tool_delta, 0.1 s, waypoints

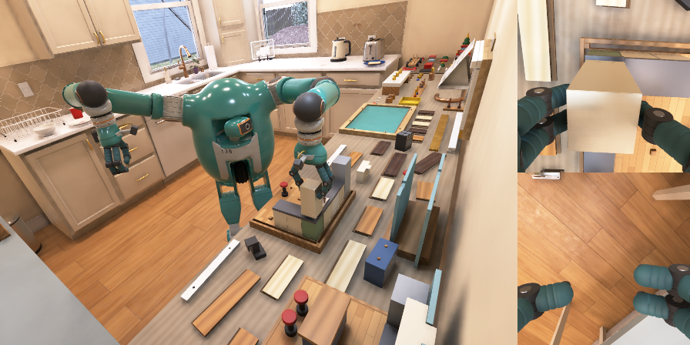R -473 361 732, 1 100 0, 19 0 -98, 43, tips 0 -31 130, 12 29 131, -12 29 131. L 90 442 624, -1 100 -2, -82 0 58, 41, tips 0 29 145, 12 -30 147, -12 -29 146. Base. Camera 639, -7 51 86, 99 13 0

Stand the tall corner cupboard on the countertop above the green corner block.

R500500500499500501499t500500500i500500500m500500500 L500500507500500500485t500488497i500509498m500510498 B500500500
